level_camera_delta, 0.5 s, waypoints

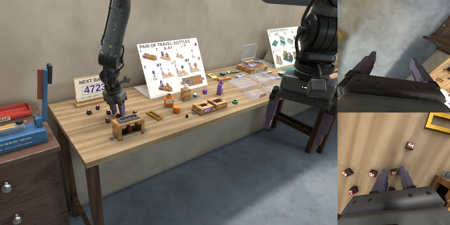R -203 591 1079, 10 97 22, 91 0 -41, 35. L 288 292 490, -1 100 0, -85 0 53, 94. Base. Camera 620, 2 47 88, 100 -5 0

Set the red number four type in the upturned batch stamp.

R501500500500500500465 B500500500
